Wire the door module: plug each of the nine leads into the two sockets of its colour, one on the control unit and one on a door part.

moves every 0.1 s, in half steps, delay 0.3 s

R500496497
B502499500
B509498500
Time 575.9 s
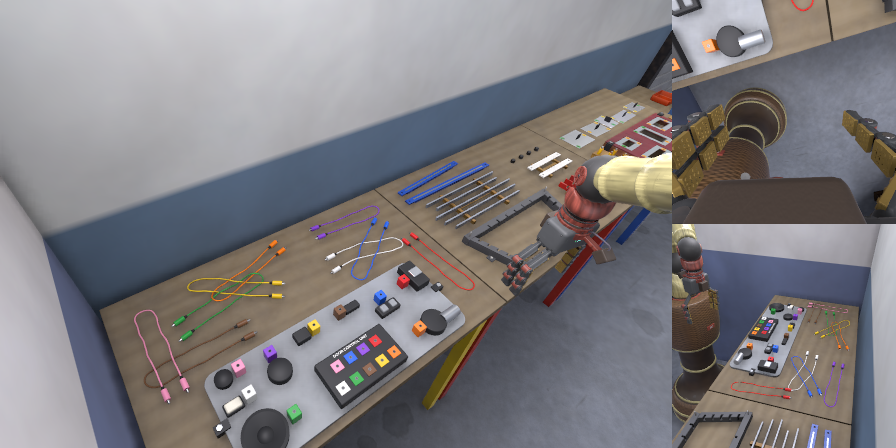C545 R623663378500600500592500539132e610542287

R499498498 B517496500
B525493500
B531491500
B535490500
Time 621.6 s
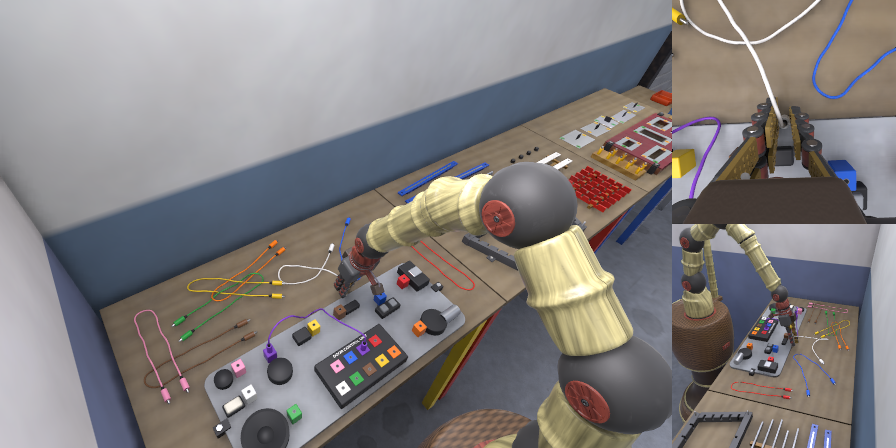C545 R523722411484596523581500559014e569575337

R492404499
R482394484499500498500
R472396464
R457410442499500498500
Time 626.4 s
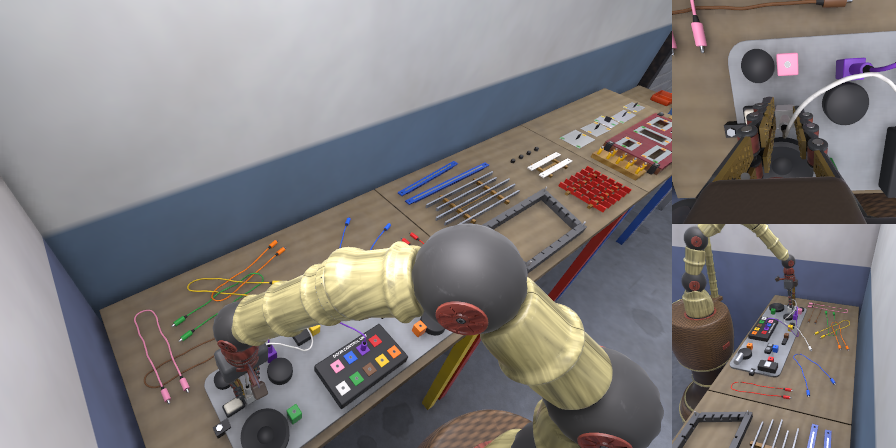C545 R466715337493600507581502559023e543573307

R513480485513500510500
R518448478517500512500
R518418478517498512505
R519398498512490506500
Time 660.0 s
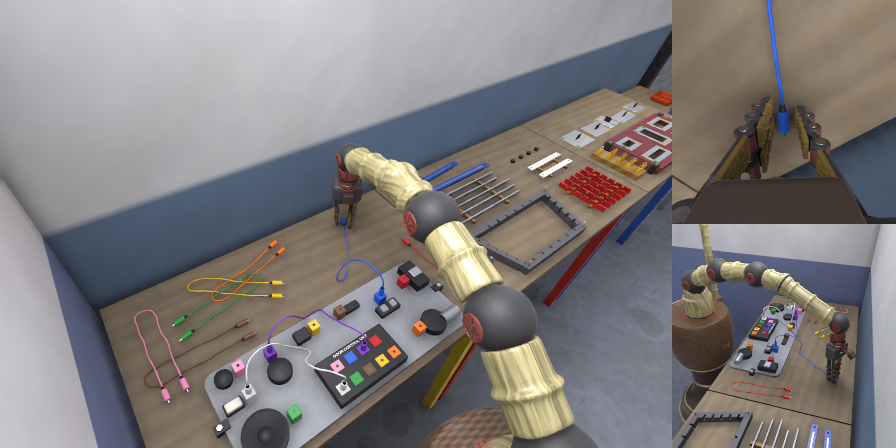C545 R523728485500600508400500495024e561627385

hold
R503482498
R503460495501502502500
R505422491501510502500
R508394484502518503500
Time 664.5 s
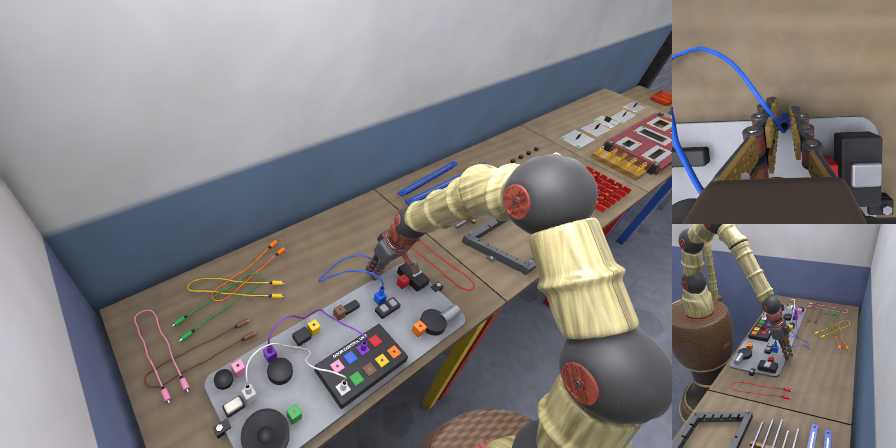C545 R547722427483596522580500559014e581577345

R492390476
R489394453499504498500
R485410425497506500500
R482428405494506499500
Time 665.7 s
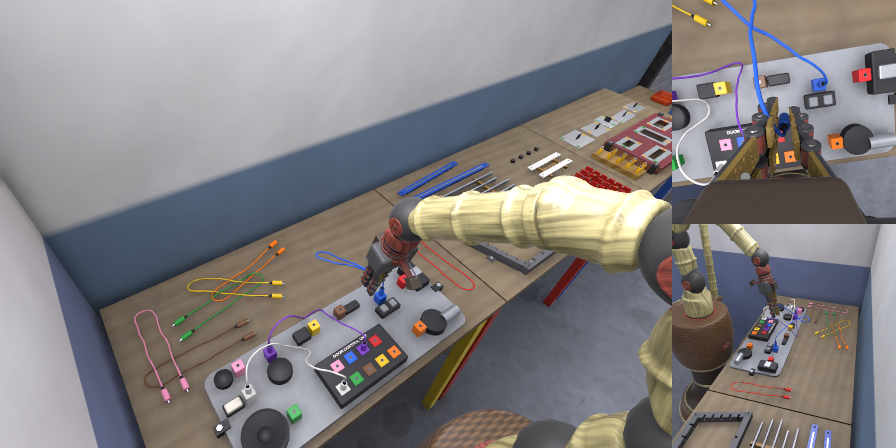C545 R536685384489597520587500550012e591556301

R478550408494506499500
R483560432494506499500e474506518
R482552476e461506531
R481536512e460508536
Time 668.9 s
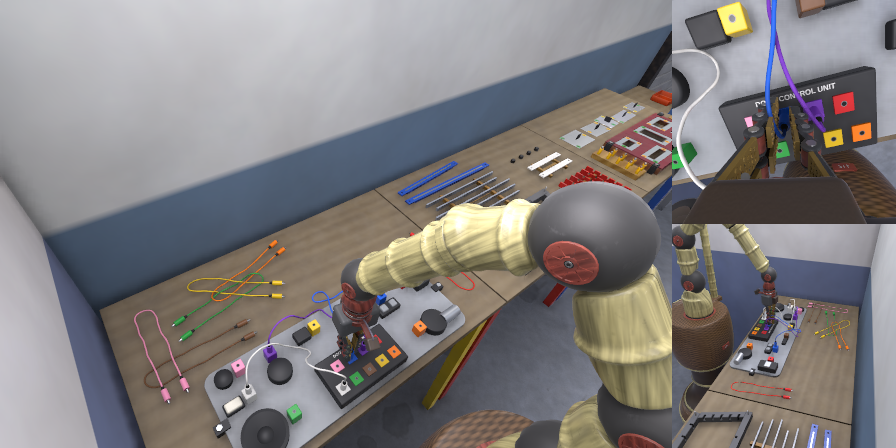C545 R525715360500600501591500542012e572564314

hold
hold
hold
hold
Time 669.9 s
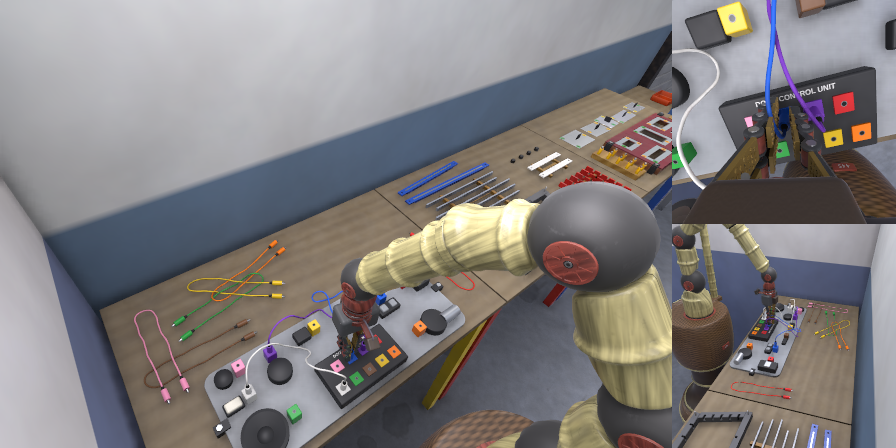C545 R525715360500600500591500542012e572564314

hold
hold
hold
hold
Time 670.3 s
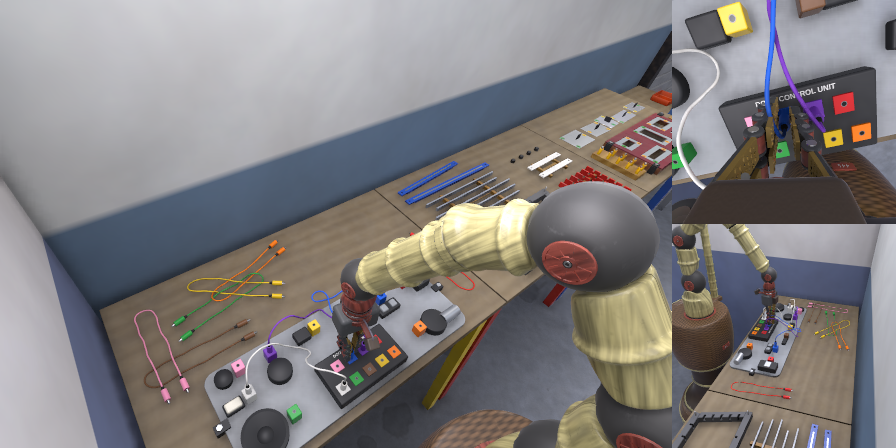C545 R525715360500600501591500542015e572564314

R502498496
R506498488
R511496476
R520492461
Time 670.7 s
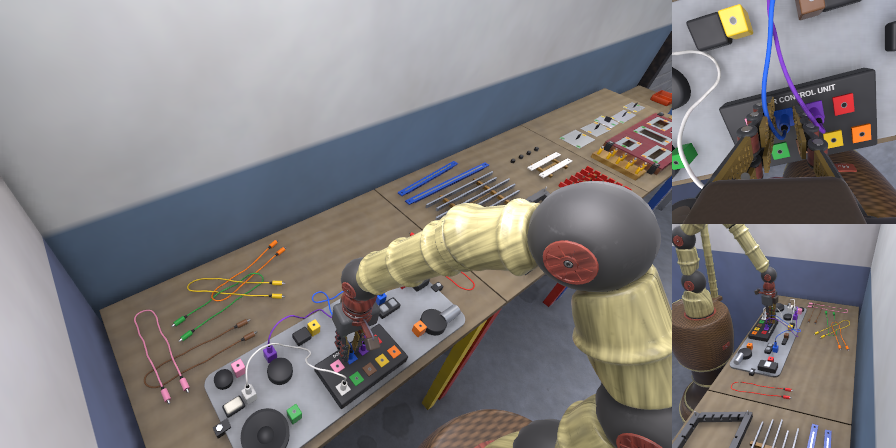C545 R525715361500600501591500542023e572564314

R525482450
R523450454
R514416466500500500505
R494398479
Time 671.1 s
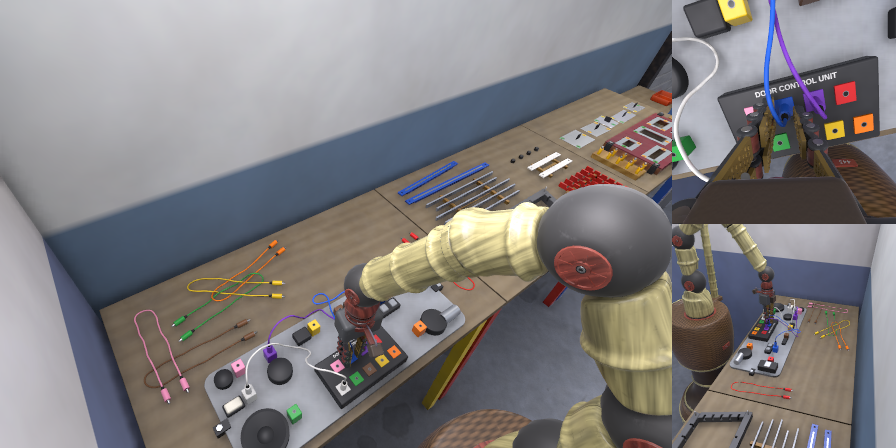C545 R527715356500600501591500542023e575563310

R465398492497500500500
R426422500496498498500
R392452505496496498500
R375476506496494498500
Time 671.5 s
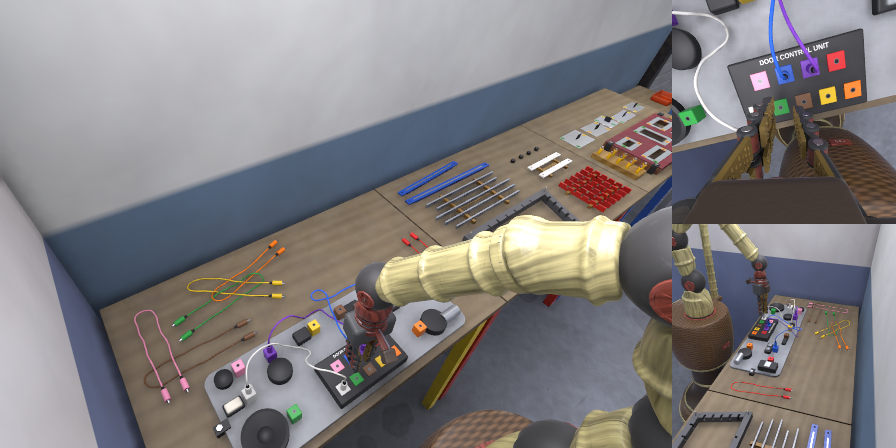C545 R528697348499600502591500542024e588556296

R371484504496494498500
R371488504497496500500
R371490504498496501500
R371494504497496502500
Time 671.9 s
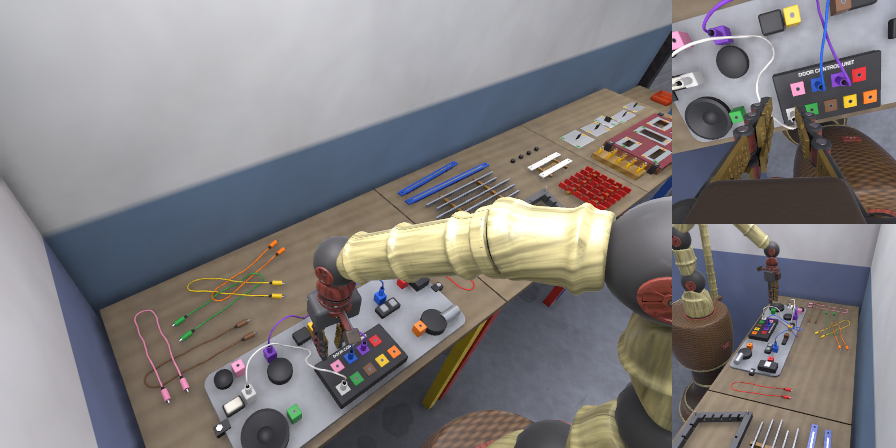C545 R508688349501600500590499544028e578557301

R368498504497494502500
R370502506496494501500
R370504506
R371514504498496501500
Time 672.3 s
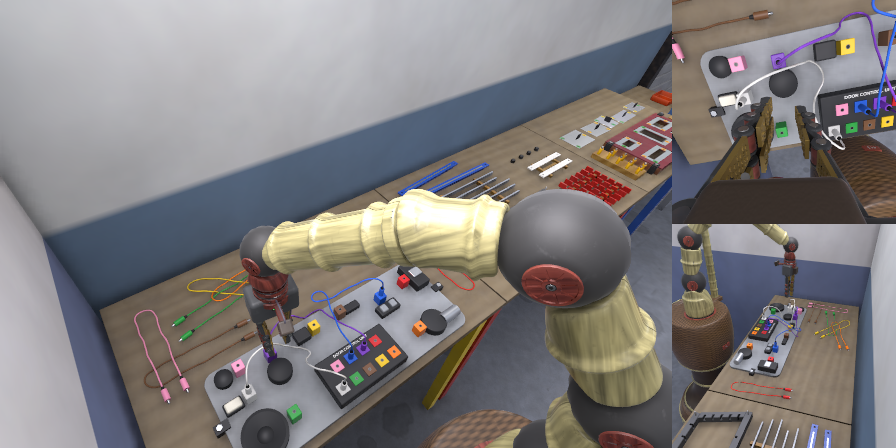C545 R480687349502600498588499547028e559563308

R376524503498494501500
R381540504
R387554505498496504500
R404574504498496504500
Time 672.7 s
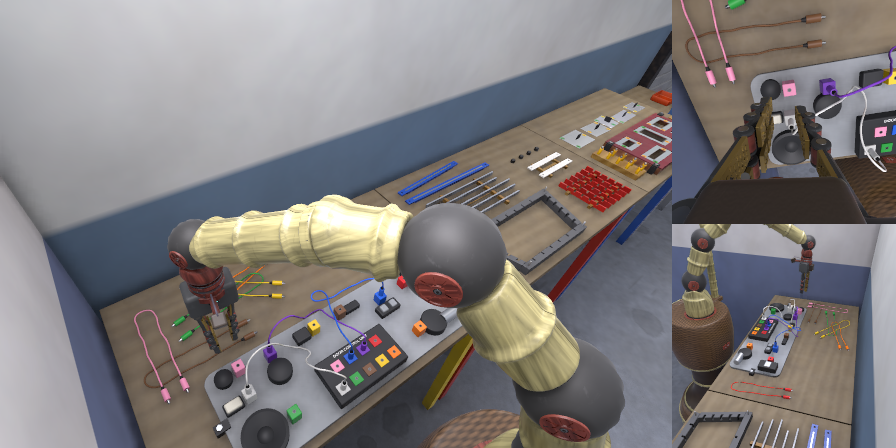C545 R448689350504600496586499551028e532579316

R426588502498496501500
R456580502
R477558500
R494526499
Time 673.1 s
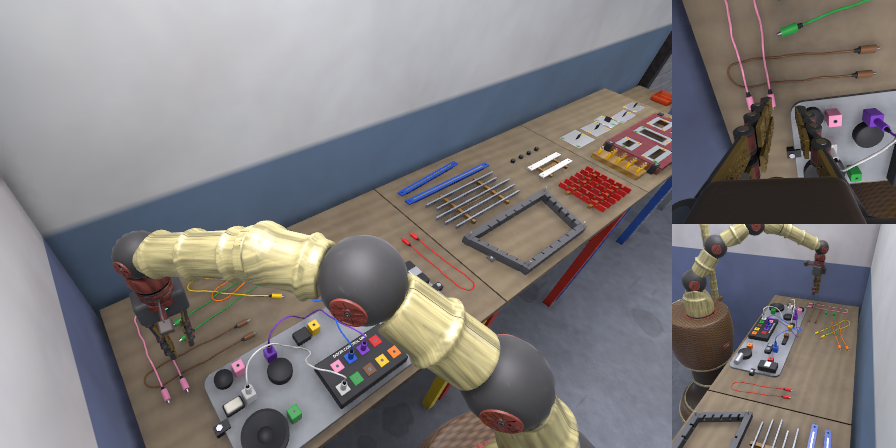C545 R427700351504600495585499553028e518594319

R502506499
hold
hold
hold
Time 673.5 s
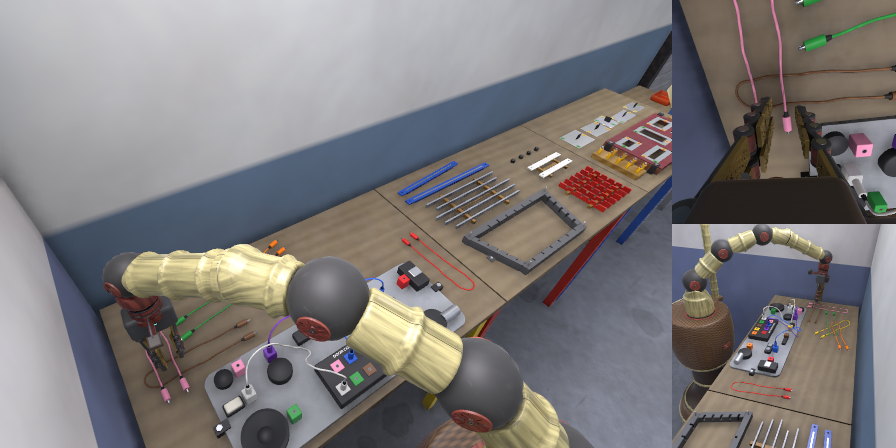C545 R421714351505600494584499554028e510605321

R502498499
R506502495
R512512486501498502500
R518526478501494502500
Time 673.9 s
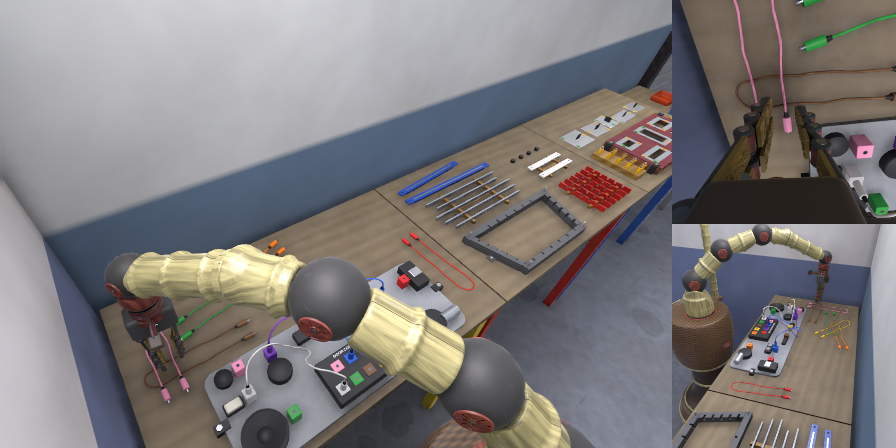C545 R420714351504600494584500554028e510605321

R525540467500492500500
R525546470498492501500
R515542480
R508530491500498500500
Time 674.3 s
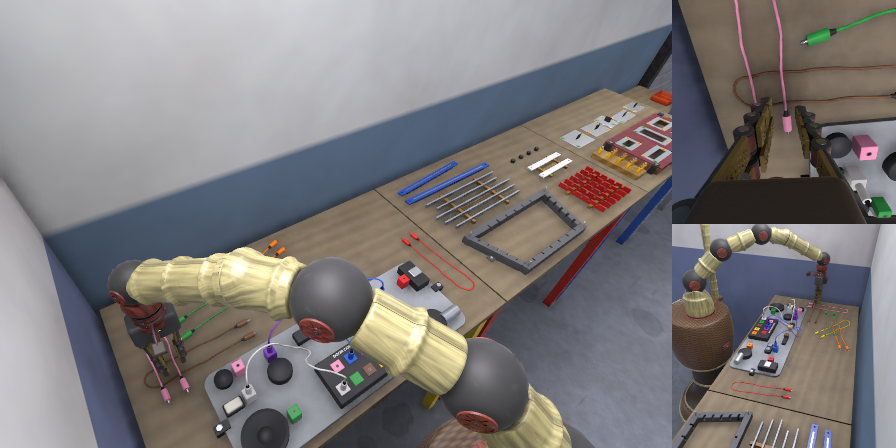C545 R422718349503600495583500556028e511604320

R505520496
R504510499
R506508501500500500485
hold
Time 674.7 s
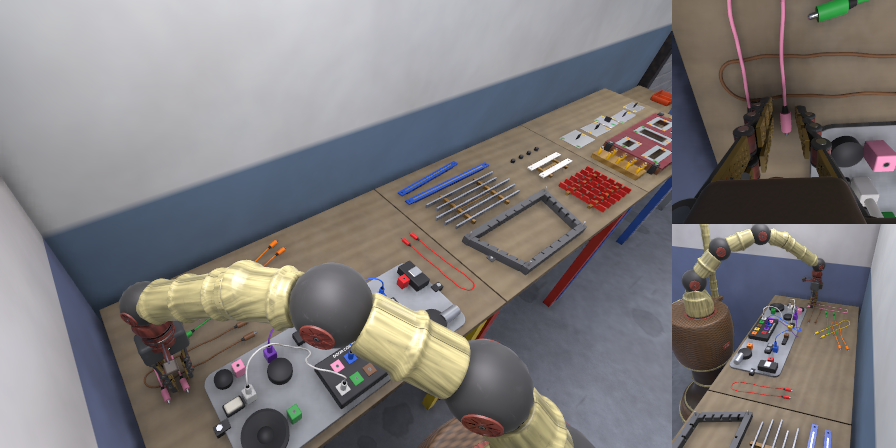C545 R426727345504600494581500559028e511605318

R504506499
hold
hold
hold
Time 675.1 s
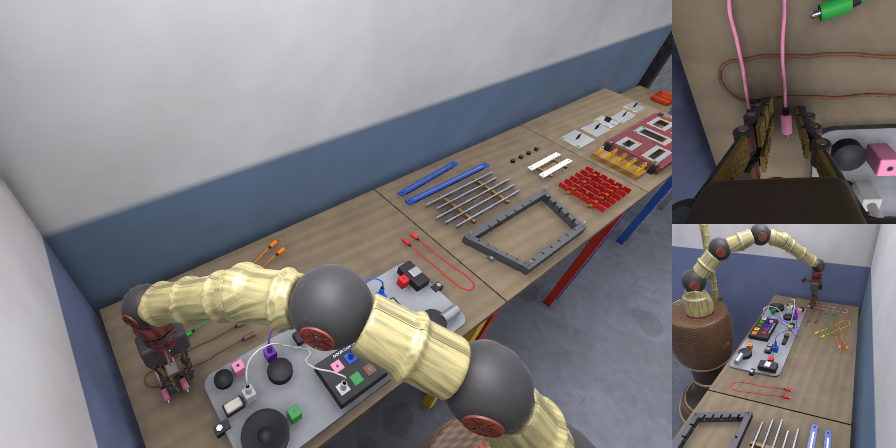C545 R425728344503600495581501559027e511605318

hold
R508504501500500497497
hold
hold
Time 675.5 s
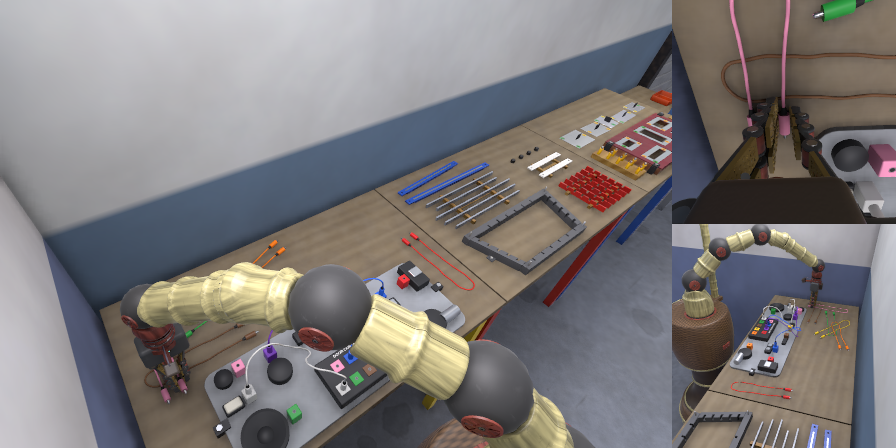C545 R425728344502600494581501559014e510605318

R508490501500502497496
R510470503500502497508
R511432504502500499500
R513396507504500502500
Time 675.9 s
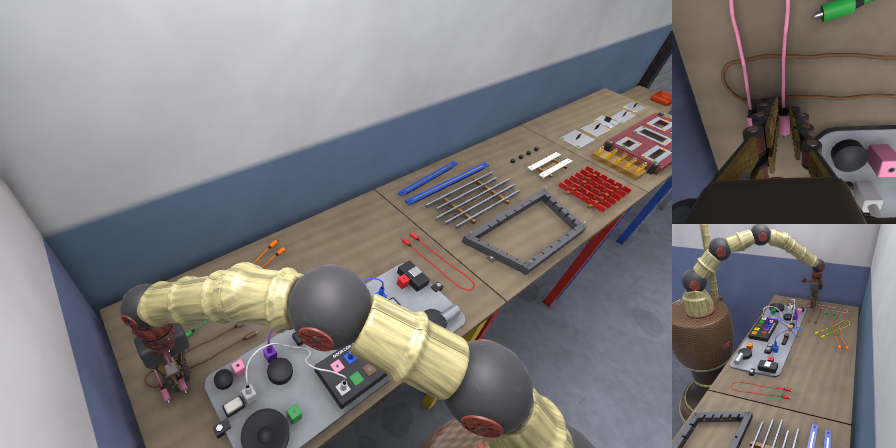C545 R425728344502600494580501559013e510605318

R525382516507500505500
R538390529512500509500
R552416551517500512500
R566450565522500516500
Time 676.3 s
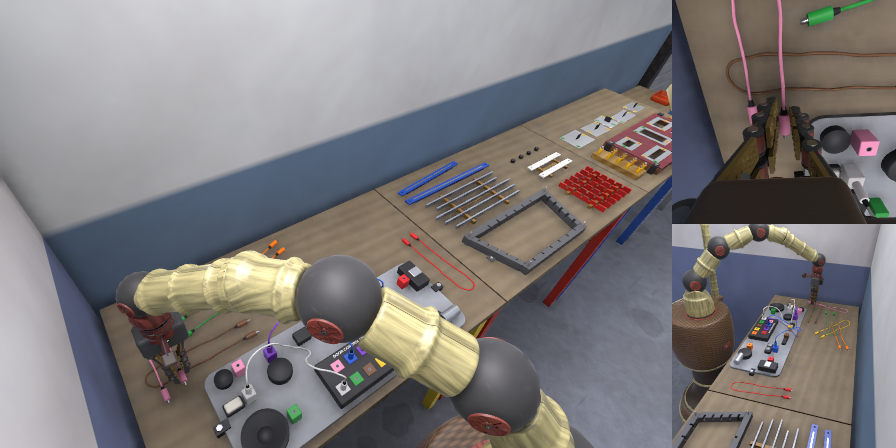C545 R427716346503600496581500559013e515598317

R571498569525500516500
R568540564524500514500
R550578547519500511500
R532596534513500507500
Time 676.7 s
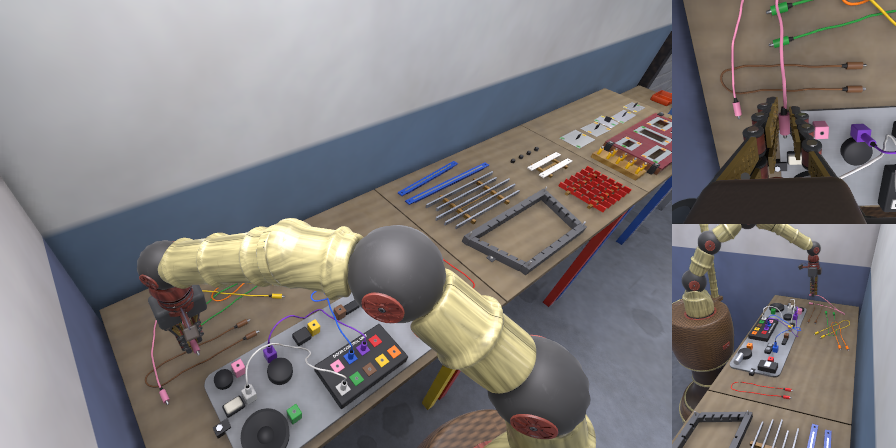C545 R437698356493599508581501559013e530581315

R518584516508500504500
R509558505
R504526499501500502500
hold
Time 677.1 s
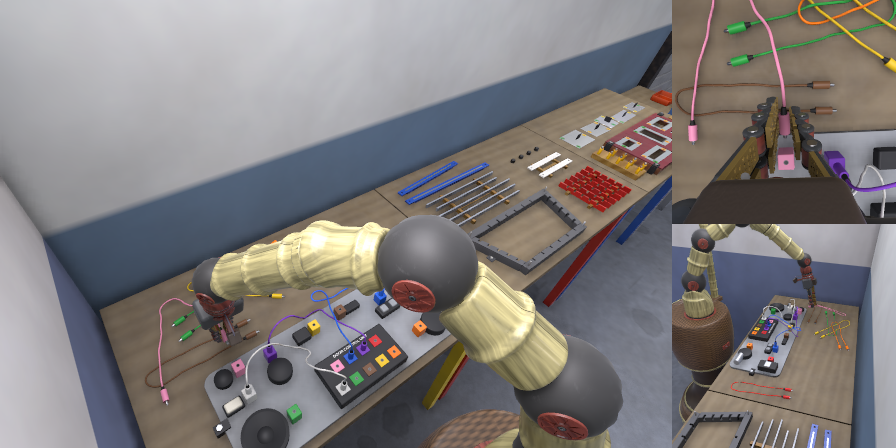C545 R448715368484596521581500559013e534583318

hold
hold
R503502498
R506508495
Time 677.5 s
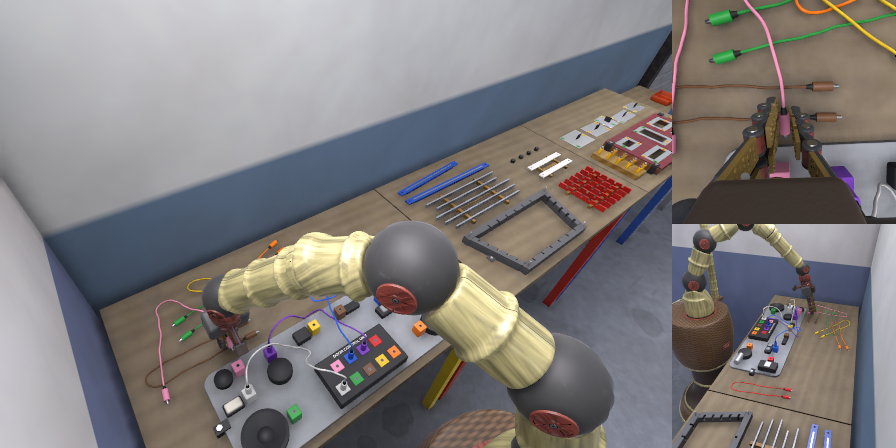C545 R449720368484596522581500559013e533584318

R509514493
R510514490
R512512486
R512506486
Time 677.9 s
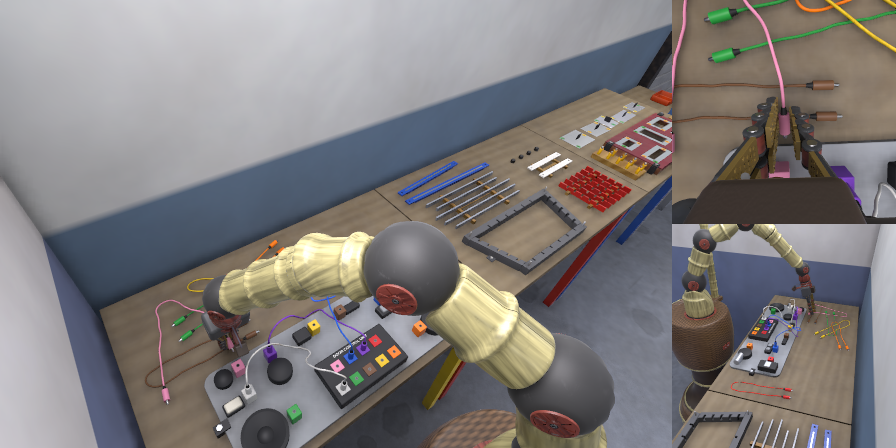C545 R449722368484596522581500559013e533585318

R511498489
R510490490
R512488486
R515488483
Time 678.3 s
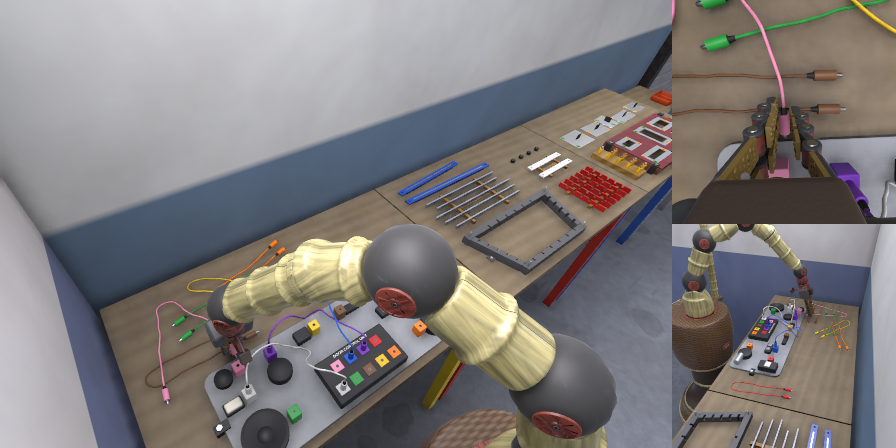C545 R451725365484596522581500559013e533585318

R515490483
R512490486
R512494486
R512496486
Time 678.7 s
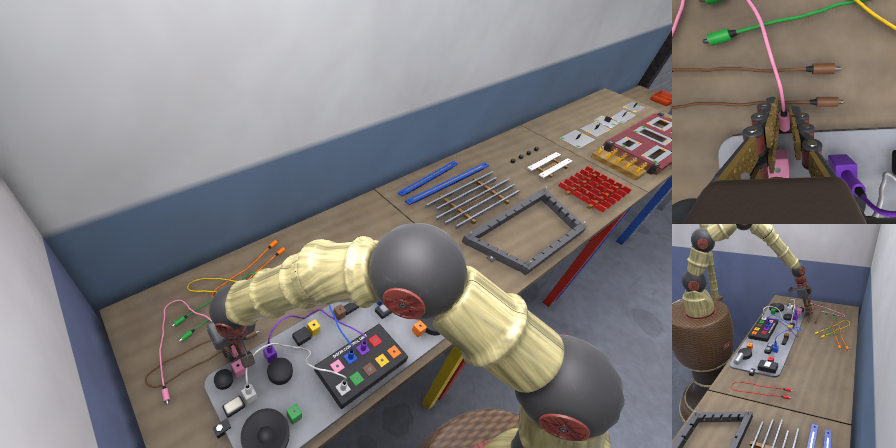C545 R453723363483596523581500559014e535583316

R512498486
R508498491500500500490
R505484496
R501460502
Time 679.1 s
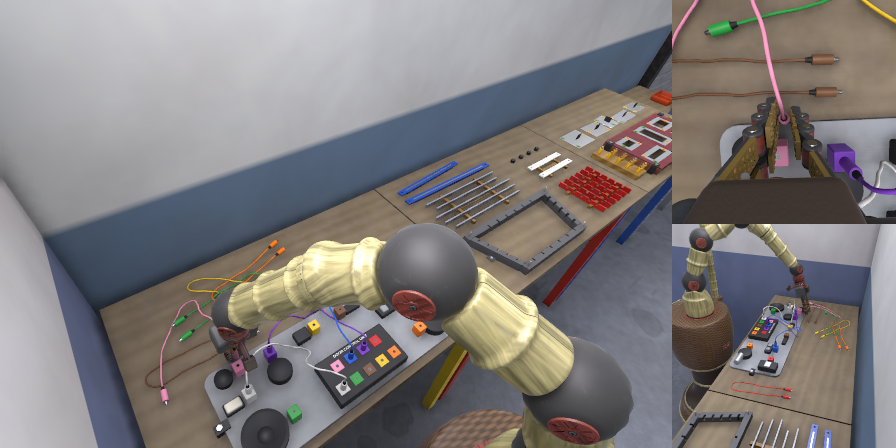C545 R454722360483596522581500559014e536581315

R498424504
R502402499499500498500
R511408479493500495500
R518432458488500491500
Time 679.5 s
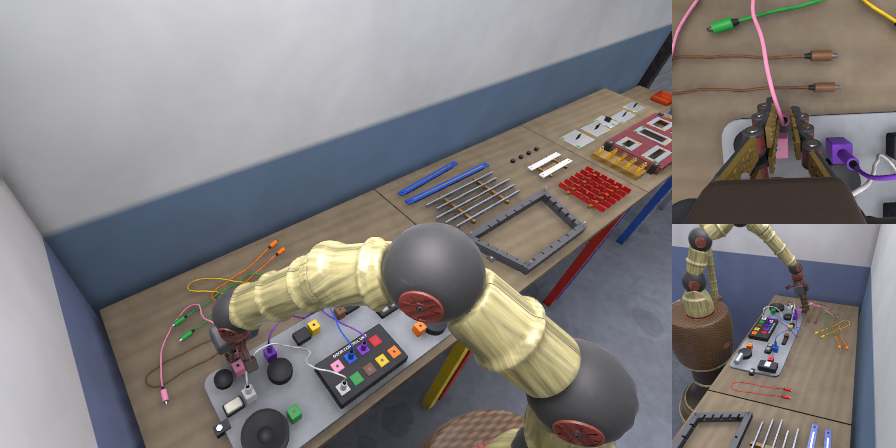C545 R455718360483596523581500559013e538579313

R517470456488500491500
R513498465492500493500
R510508480495500497500
hold
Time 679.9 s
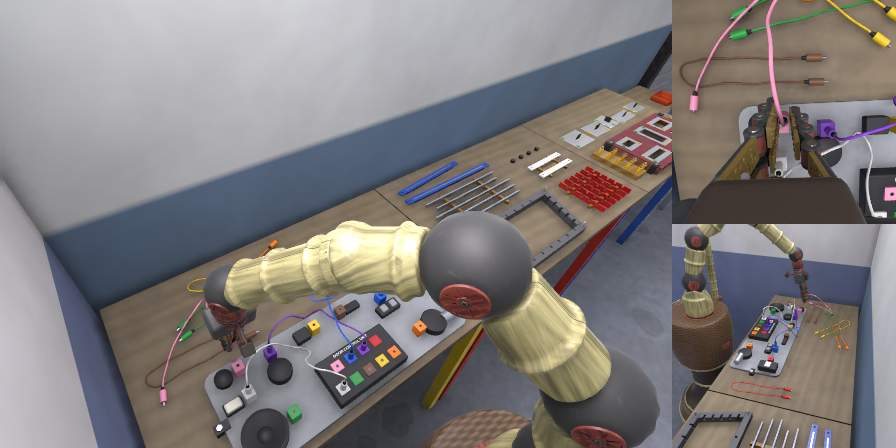C545 R457701356486597518581500559012e546571310

hold
hold
hold
hold
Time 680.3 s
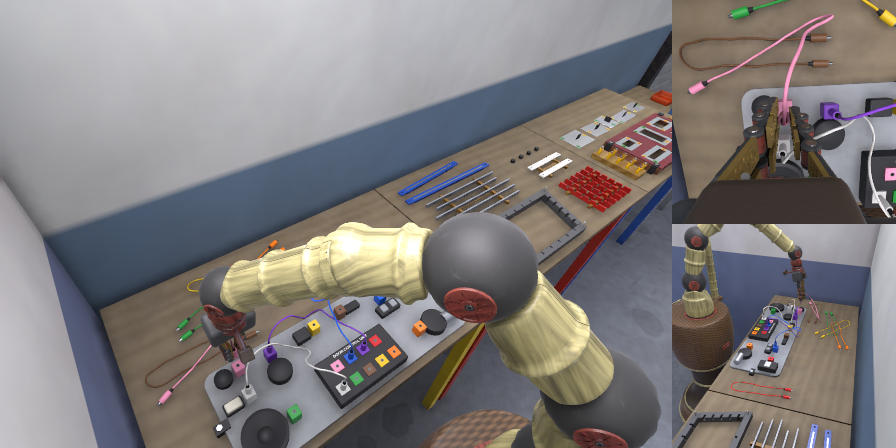C545 R458701351489598514581500559012e546571309

hold
hold
R502504499
R502514499501500502500
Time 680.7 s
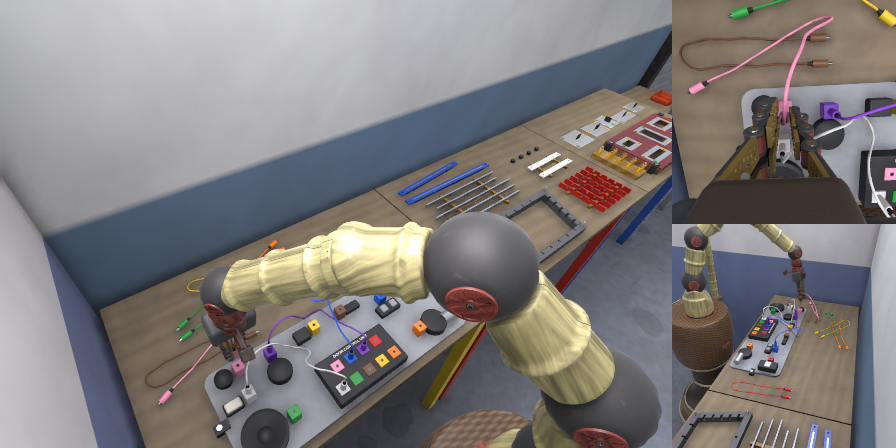C545 R458701351489598514581500559012e546571309

R504524499
R504528499501500502500
R502528499500500503500
R503524498
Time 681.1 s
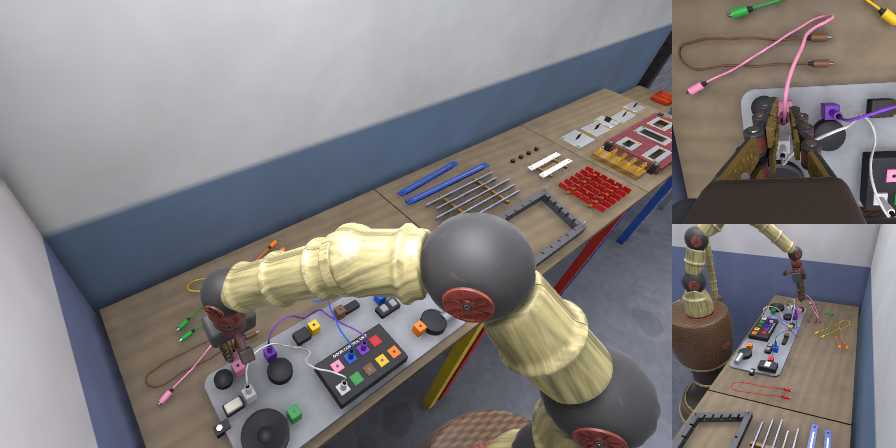C545 R458703351489598515581500559012e545572309

R504518499501500502500
R504514499
R502512499
R503512498
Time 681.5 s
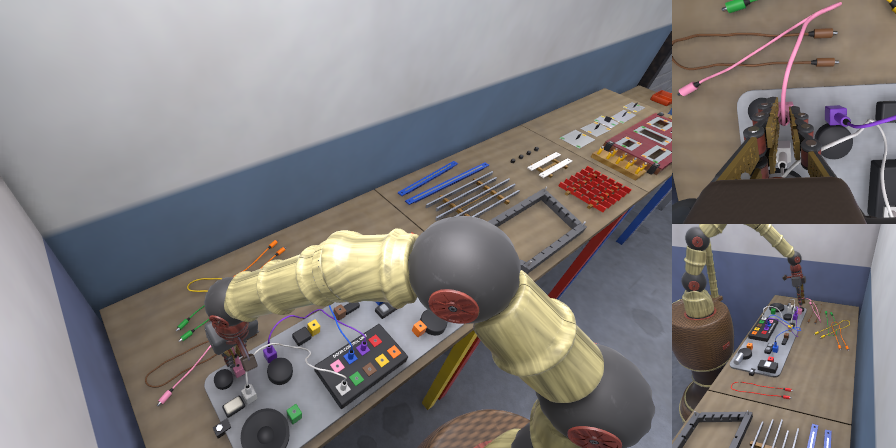C545 R458710351488598515581501559012e543574310

R503518498
R503524498
R503524498
R503526498
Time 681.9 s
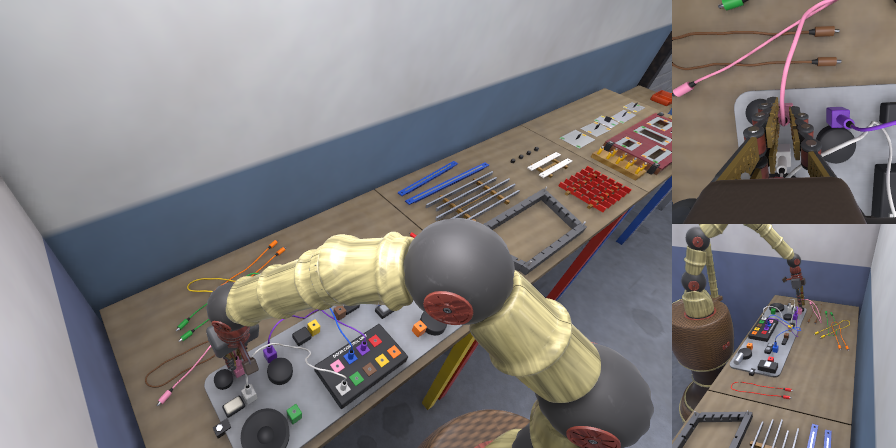C545 R458712351487598515581501559012e542575310

hold
hold
hold
R502508499
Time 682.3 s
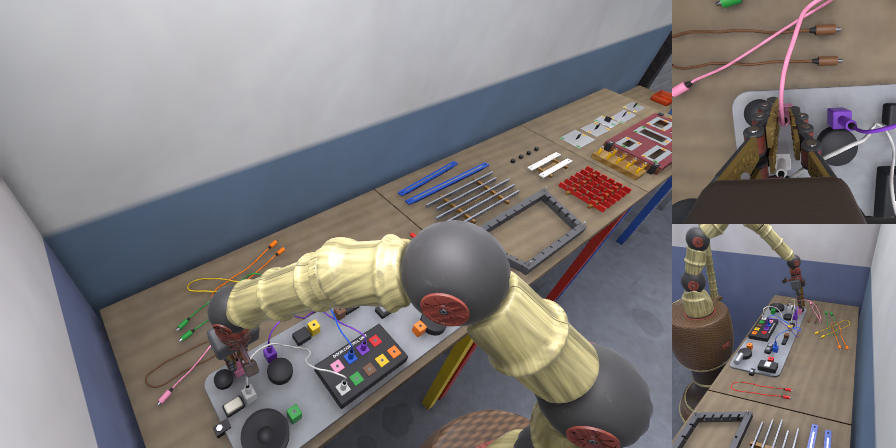C545 R458714351488598516581501559013e540576311

R501500502500500500510
R501498502
hold
hold
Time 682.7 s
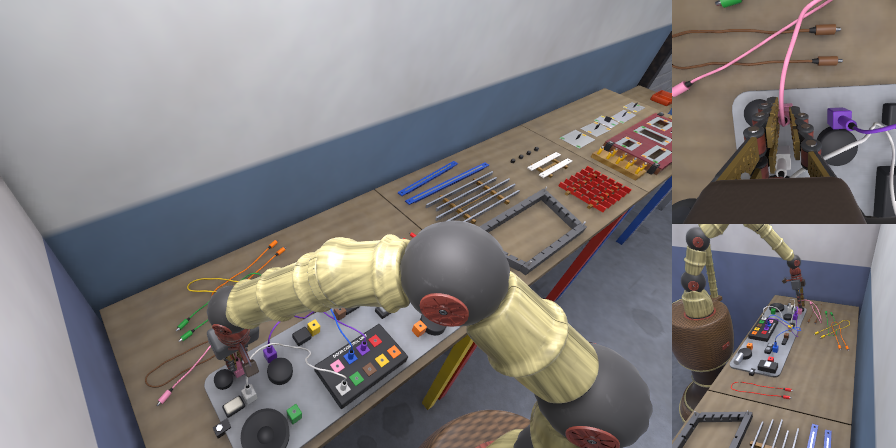C545 R458714351488598516581501559012e540576311

hold
hold
R505492496501500502500
R508490491502500503500
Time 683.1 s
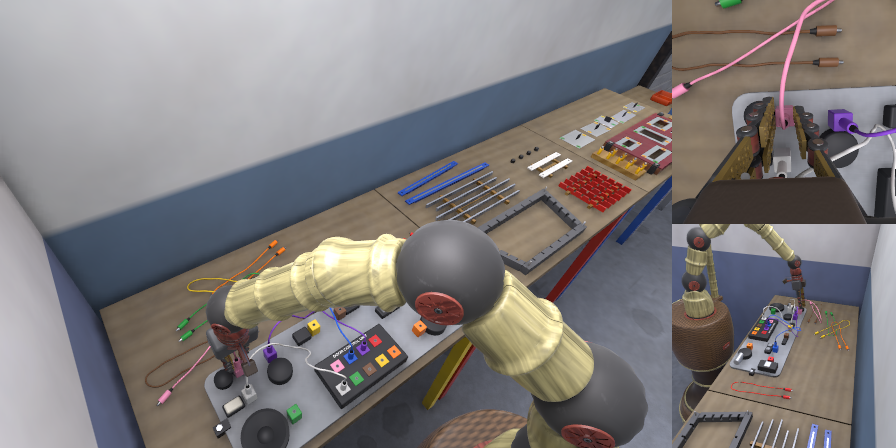C545 R458714351488598516581501559023e540576311

R512480486505500503500
R515450480507500505500
R514416479507502505505
R502398483501512504500
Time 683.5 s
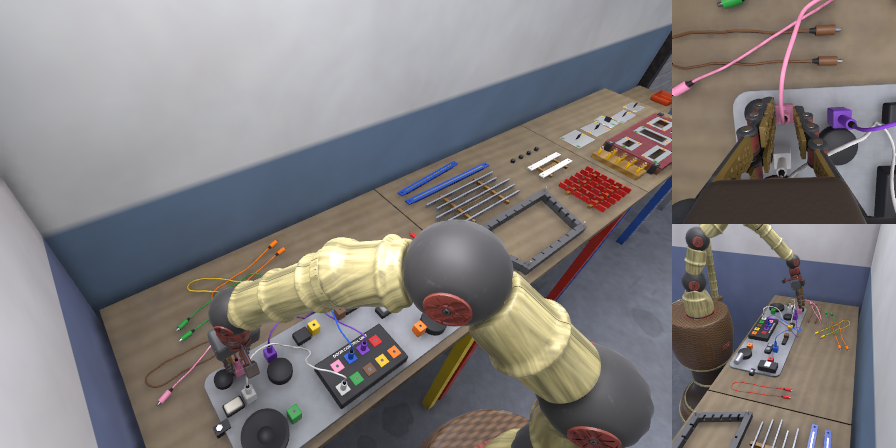C545 R459713350486598517581501559023e542575310

R480400488491524505500
R448426492482546506500
R421456493475568507500
R405486493471580508500
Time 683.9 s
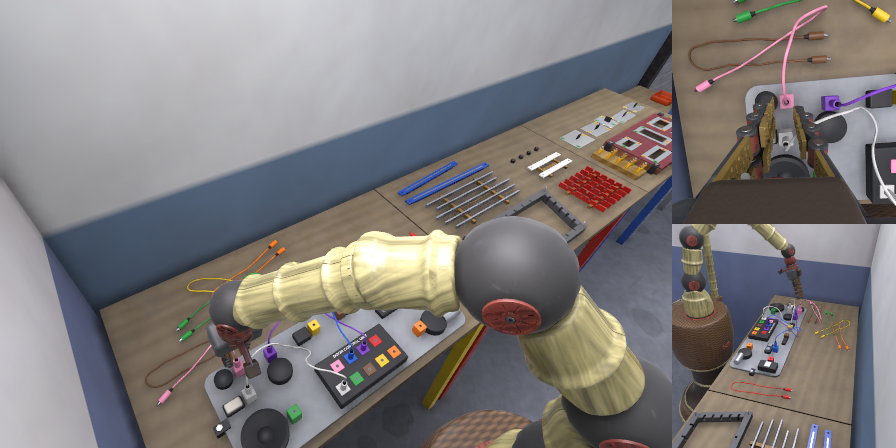C545 R460695346483597520584503554025e552568304

R404506494471582508500
R415534493474576505500
R427560494477568503500
R445586495482550504500
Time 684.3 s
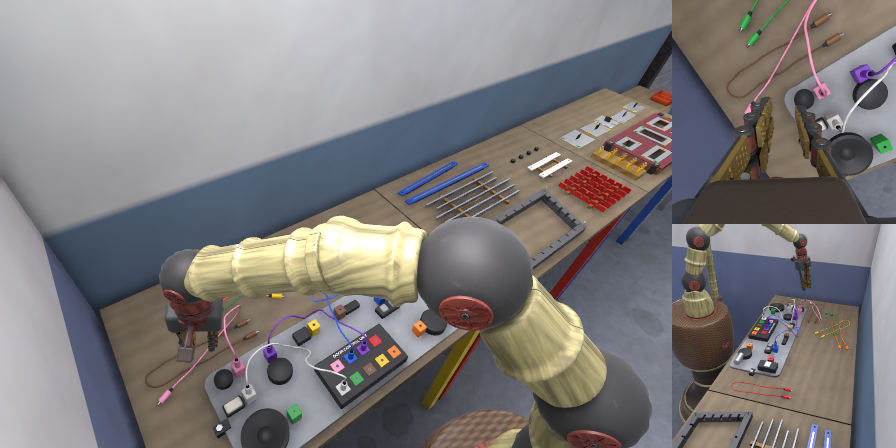C545 R442688345487599510599513505028e543571307

R463598496488532501500
R485584497494518502500
R496556498498508504500
R503526498
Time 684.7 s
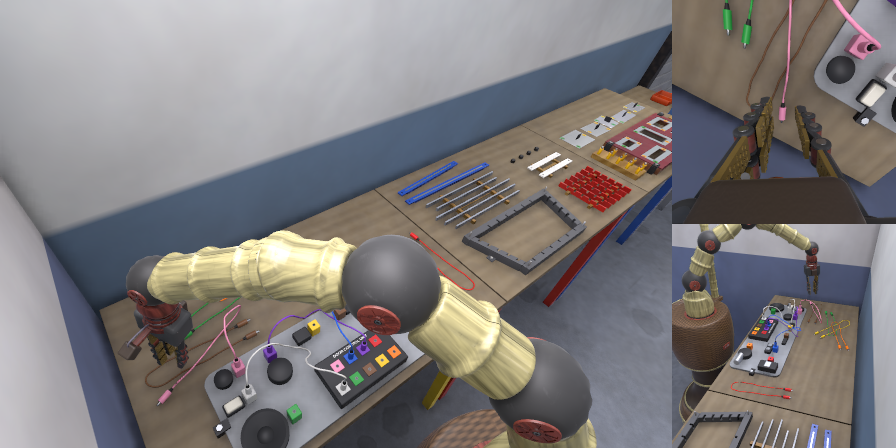C545 R427703344488599500591511460028e527584312

hold
hold
R503496500500500500500
hold
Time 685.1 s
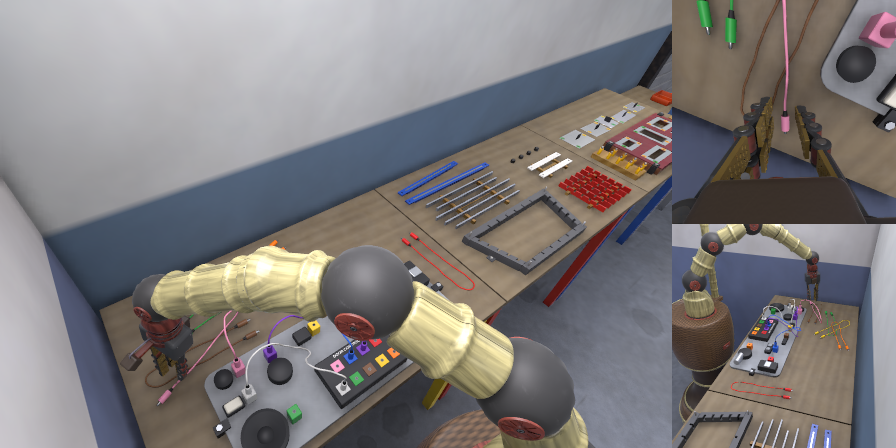C545 R426714344488599499588511454028e521591314

R502498499
R495508491
R491520482500502500500
R485534471500504500500
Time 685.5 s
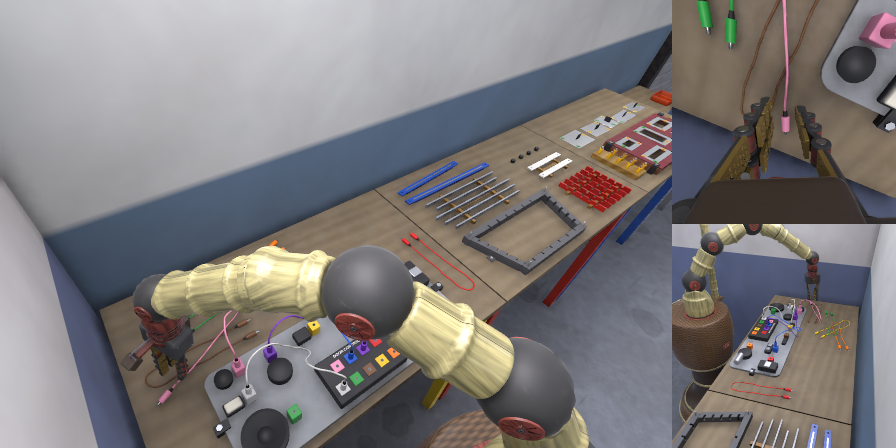C545 R426714344488599499588511454028e521592315

R480542468500506500500
R486542475
R495534487
R501522494
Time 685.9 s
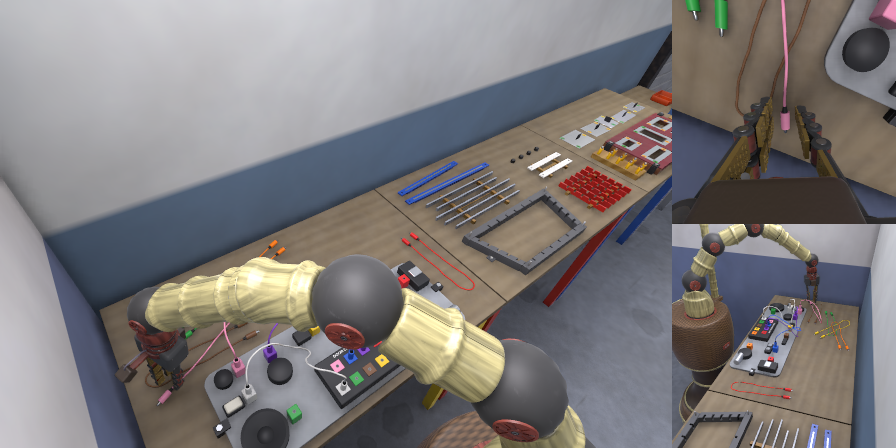C545 R423721339488599499587510453028e518595313

R503512498
R502504499
R502504499500502500484
hold
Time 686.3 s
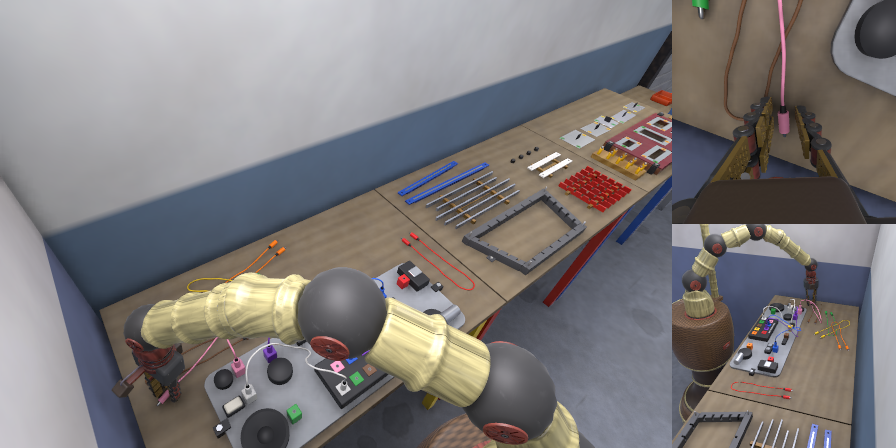C545 R421728337488599499587510451028e514600312

hold
hold
hold
hold
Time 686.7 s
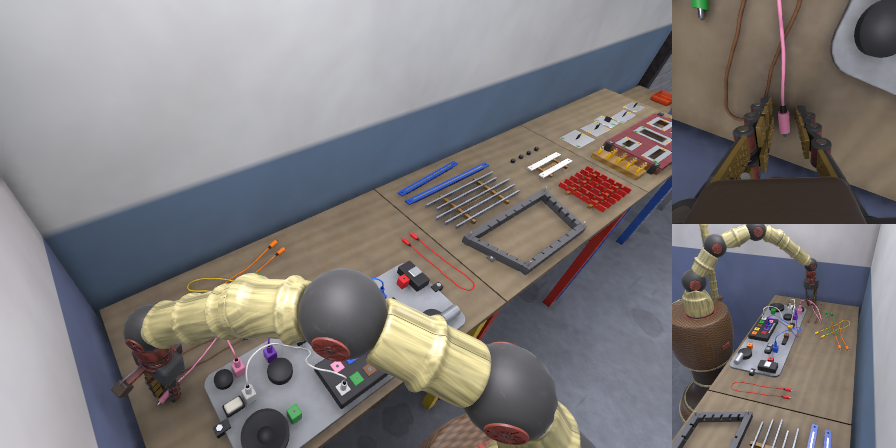C545 R421728337488599500586510451028e514600312

hold
hold
hold
hold
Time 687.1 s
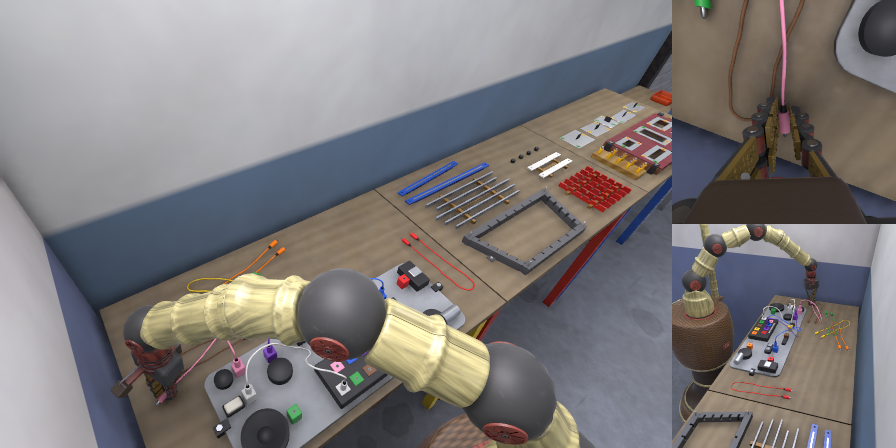C545 R420728337487599500586511451013e514600312

R509488498
R509468498499498498500
R508430504500496500500
R513400510503494500500
R525386519506488501500
R535386526507480499500
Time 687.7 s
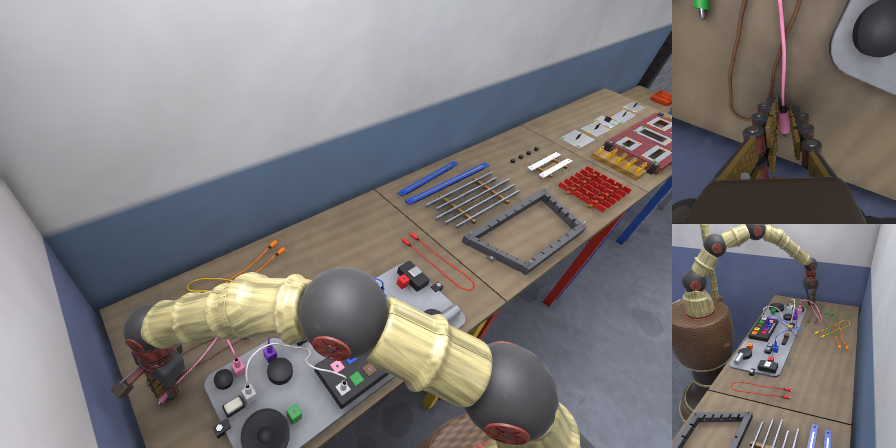C545 R421726337488599500587510451013e515598312

R548396539509470498500
R559410553512460499500
R573434564516452498500
R582456573520446497500
